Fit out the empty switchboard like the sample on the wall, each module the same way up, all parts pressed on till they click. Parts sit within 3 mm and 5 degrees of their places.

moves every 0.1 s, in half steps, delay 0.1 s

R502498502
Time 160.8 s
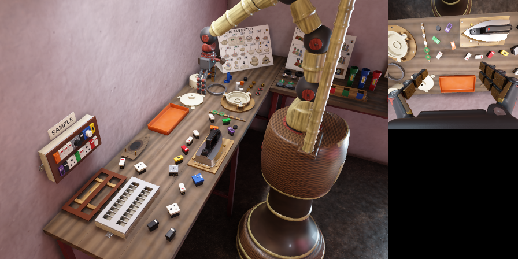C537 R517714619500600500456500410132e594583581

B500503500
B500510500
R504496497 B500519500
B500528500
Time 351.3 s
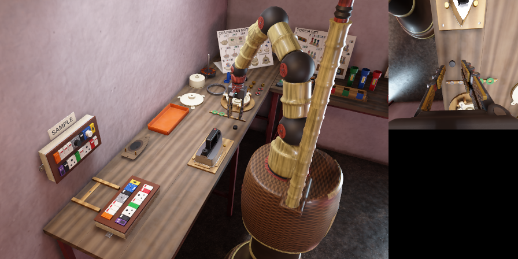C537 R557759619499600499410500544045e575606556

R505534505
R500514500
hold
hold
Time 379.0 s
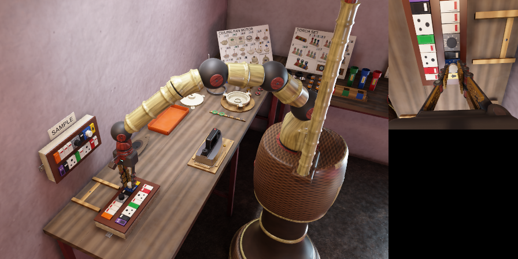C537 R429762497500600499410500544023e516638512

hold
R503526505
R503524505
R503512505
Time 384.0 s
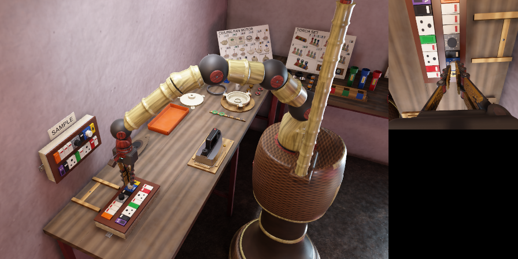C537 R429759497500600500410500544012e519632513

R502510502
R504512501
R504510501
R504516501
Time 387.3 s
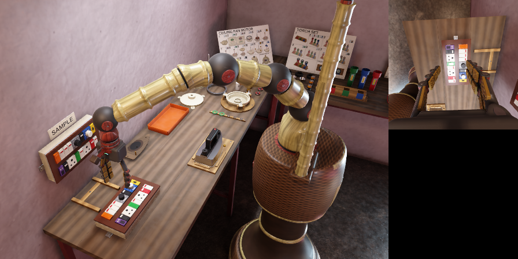C537 R428722462500600500410500544077e525624497

R502496502500500500540
R502496502500500500537
hold
hold
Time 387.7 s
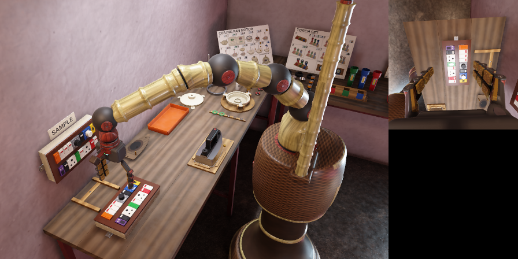C537 R427722462500600500410500544112e525625497

R504496501
hold
hold
hold
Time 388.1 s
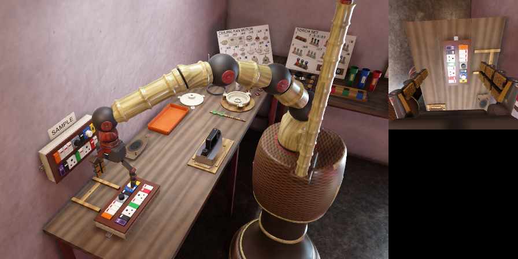C537 R427722462500600500410500544132e525625497

hold
hold
hold
hold
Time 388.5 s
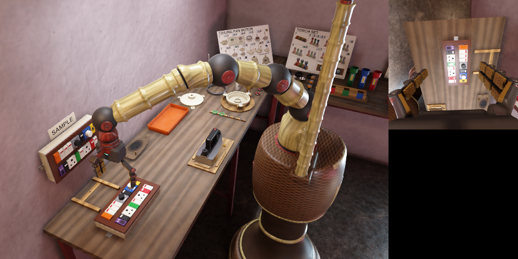C537 R427722462500600500410500544132e525625497

hold
hold
hold
hold
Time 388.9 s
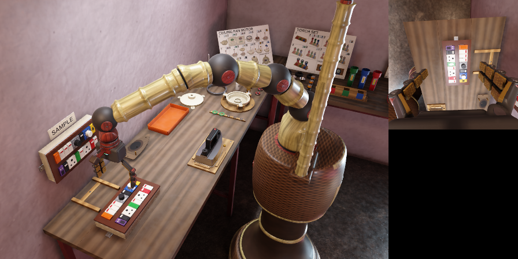C537 R427722462500600500410500544132e525625497

done
